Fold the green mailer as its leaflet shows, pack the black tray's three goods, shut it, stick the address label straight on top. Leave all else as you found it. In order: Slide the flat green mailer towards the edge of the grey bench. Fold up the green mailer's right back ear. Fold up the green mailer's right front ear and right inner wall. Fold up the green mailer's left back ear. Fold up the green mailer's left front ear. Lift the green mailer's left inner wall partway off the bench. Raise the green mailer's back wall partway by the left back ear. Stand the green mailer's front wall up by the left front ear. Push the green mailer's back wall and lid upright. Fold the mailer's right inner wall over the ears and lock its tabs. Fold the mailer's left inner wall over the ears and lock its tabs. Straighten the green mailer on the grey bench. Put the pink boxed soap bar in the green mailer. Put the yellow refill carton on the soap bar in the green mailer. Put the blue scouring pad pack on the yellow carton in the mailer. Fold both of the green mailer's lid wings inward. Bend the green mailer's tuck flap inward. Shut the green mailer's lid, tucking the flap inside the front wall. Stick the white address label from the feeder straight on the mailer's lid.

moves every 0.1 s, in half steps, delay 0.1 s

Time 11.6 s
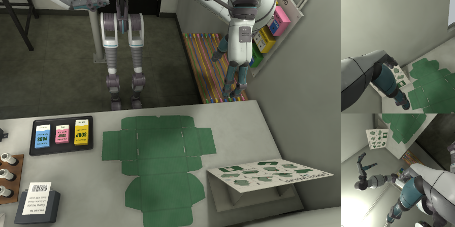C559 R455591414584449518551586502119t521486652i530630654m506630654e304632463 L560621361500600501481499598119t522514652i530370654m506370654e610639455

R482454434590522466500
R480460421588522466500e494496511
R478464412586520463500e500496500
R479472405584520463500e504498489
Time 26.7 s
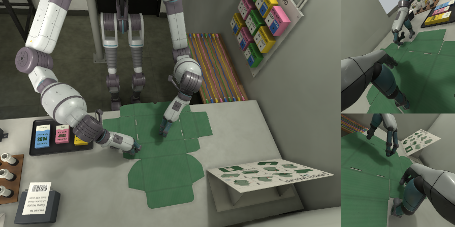C559 R486745341511599499598489482031t524523635i524594636m508554593e376702423 L535739378500600499543501590119t522514652i530371654m506370654e557739498

hold
hold
hold
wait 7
R501506482 L501520496
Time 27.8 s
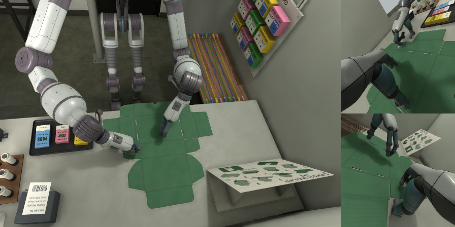C559 R486746341511599499598489482031t524523635i524594636m508554593e376702423 L535739378500600499543501590119t522514652i530371654m506370654e557739498

R502512468 L503540493
R505524474 L503554493
R504530491 L503550496
R502522500 L500532502
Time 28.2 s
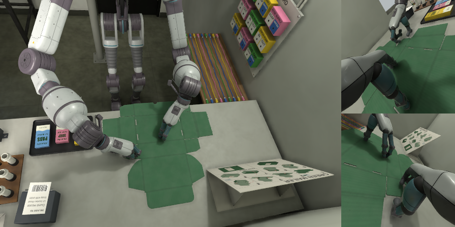C559 R487749336511599499598489482031t524523635i524594636m508554593e380702422 L536746377499600499543502590119t522514652i530371654m506370654e557740500

hold
R500512498 L502528500
Rt502498501 Lm501501502
Lt502500500
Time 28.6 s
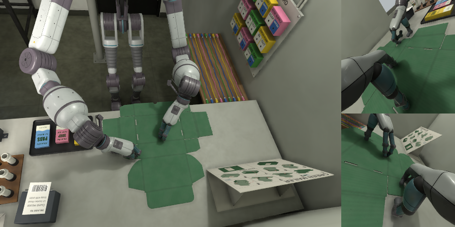C559 R486750336510599499598490482029t522524634i524594636m508554593e381702422 L536746377500600497542502590119t520514652i530371654m505369653e556740501

Rt503498502
R509506498 Lt502500500
R518502499t503497503
R522502500 Lt503500500m500502502
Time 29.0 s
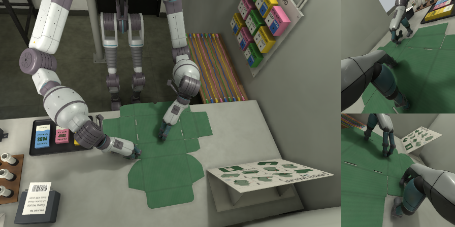C559 R487749337510600499598490482030t524523634i524594636m508554593e381703422 L536746377500600497542503590119t520514651i530371654m506369654e556740501

R520504500t502498502
R514504501
R508506500
Rt502501500 Lt503499500
